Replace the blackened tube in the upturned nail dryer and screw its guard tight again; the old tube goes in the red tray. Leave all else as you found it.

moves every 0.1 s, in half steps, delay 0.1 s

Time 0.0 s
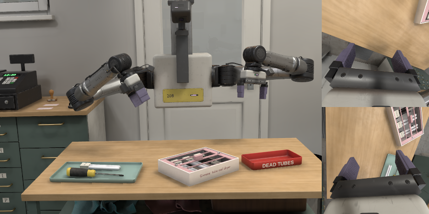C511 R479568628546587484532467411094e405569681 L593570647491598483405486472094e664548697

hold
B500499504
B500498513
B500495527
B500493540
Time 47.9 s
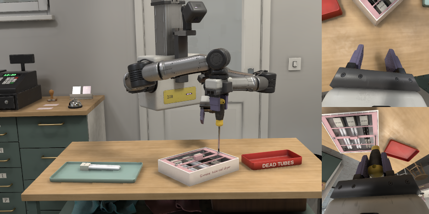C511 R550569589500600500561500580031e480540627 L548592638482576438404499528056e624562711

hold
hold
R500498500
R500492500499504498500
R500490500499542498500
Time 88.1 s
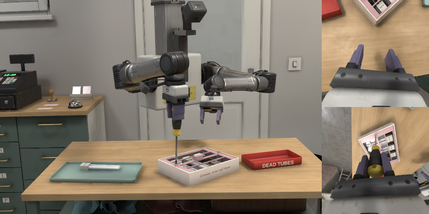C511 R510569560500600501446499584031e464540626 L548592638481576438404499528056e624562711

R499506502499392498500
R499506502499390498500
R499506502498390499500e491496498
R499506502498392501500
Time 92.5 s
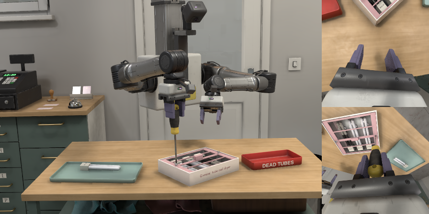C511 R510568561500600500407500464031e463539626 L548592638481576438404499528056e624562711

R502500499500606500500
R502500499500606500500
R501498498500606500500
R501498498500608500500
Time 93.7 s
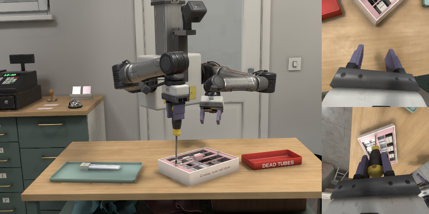C511 R510569561500600500430500572031e464540626 L548592638481576438404499528056e624562711

R501506502500392500500
R499506502500390500500
R499506502499392498500
R498506501499392498500
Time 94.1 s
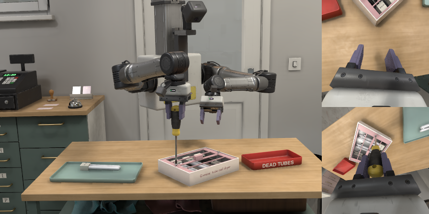C511 R510569561500600501400500500031e463540626 L548592638481576438404499528056e624562711

R498506501500390500500
R498506501498390501500
R498506501498392499500
R498506499499392498500
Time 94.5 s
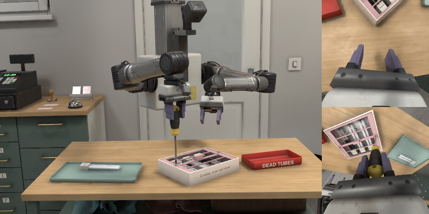C511 R509569561500600500425500434031e463541626 L548592638481576438404499528056e624562711

R498506499499392498500e494494502
R500506500500392500500
R500506500498392501500
R499506498499392498500
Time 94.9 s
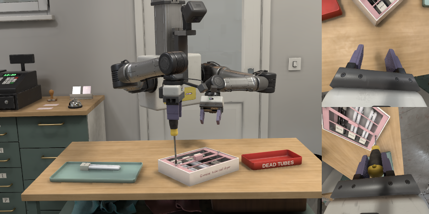C511 R509569561499600500505500400031e463539626 L548592638481576438404499528056e624562711

R498506499499392498500
R499506498499390498500
R499506498500390500500
R501506498500392500500
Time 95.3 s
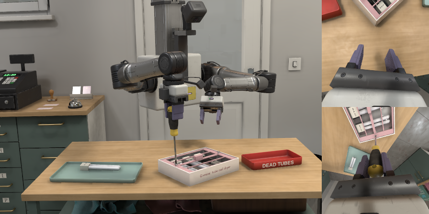C511 R509569561500600500569500427031e463540626 L548592638481576438404499528056e624562711

R501506498500392500500
R501506498499392498500
R501506498499390498500
R502506499500390500500
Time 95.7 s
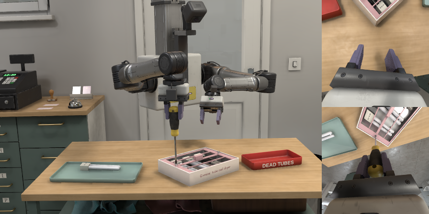C511 R509569560500600500600500499031e464540626 L548592638481576438404499528056e624562711

R502506499500400500500
R502506499500436500500
hold
hold
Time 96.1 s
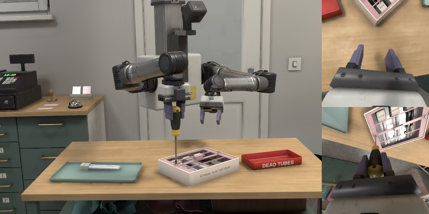C511 R509569560500600500589500545031e464540626 L548592638481576438404499528056e624562711

R500506500500498500500
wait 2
R501498502
R501492502500506500500
R498492501500544500500
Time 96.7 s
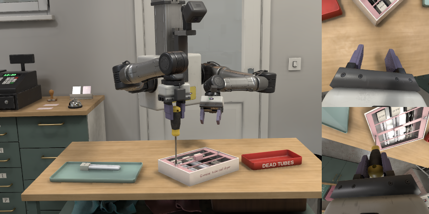C511 R509568560500600500592500540031e464540626 L548593638481576438404499528056e624562711

R498496501500584500500
R498498501500604500500
R499498502500606500500
R501500502500606500500
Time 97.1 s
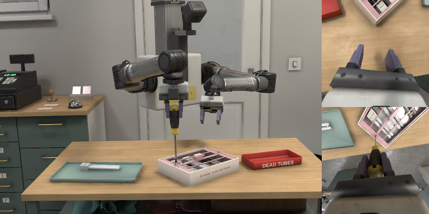C511 R509568560500600500597500475031e464540626 L548592638481576438404499528056e624562711

R501500502500606500500
R501500502500606500500
R501500502500608500500
R501500502500608500500
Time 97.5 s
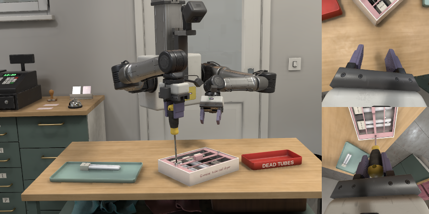C511 R509568561500600500540500408031e463540626 L548592638481576438404499528056e624562711

R501500502500606500500e496492501
R500498500500606500500
R500498500500608500500
R502500501500606500500
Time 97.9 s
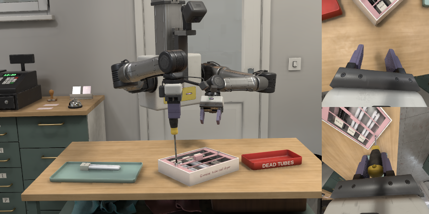C511 R509568561500600500461500408031e463539626 L548592638481576438404499528056e624562711

R502500501500606500500
R502498499500606500500
R502498499500608500500
R502500499501608502500
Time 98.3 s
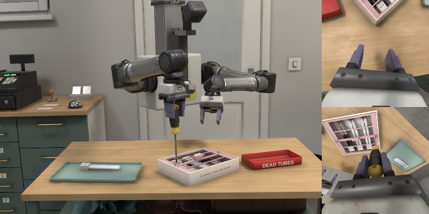C511 R510568561501600500411500455031e463539626 L548592638481576438404499528056e624562711

R502500499501606502500
R502500499500606500500
R501500498500608500500
R499500498500606500500
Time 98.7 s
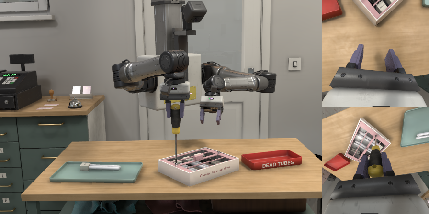C511 R510568561500600500409500542031e464539626 L548592638481576438404499528056e624562711

R501498498500606500500
R499498498500606500500
R499500498500600500500
R499508498500562500500
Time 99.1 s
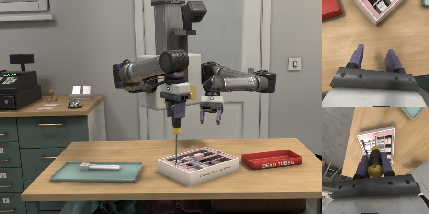C511 R510568560500600500462500592031e464539626 L548592638481576438404499528056e624562711

R500514500500516500500
R501510502500460500500
R501506502500418500500
R501506502500400500500
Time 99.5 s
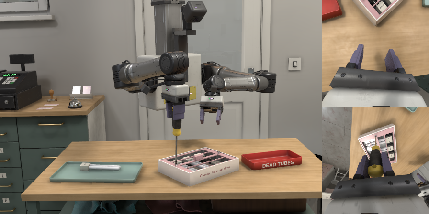C511 R510569560500600500438500579031e464540626 L548592638481576438404499528056e624562711

R501506502500398500500
R499506502500396500500
R499506502500394500500e492496502
R498506501499396498500
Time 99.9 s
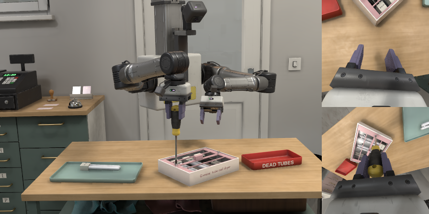C511 R510569561500600501401500514031e463540626 L548592638481576438404499528056e624562711

R498506501500396500500
R498506501498396501500
R498506501498396499500
R498506501499396498500
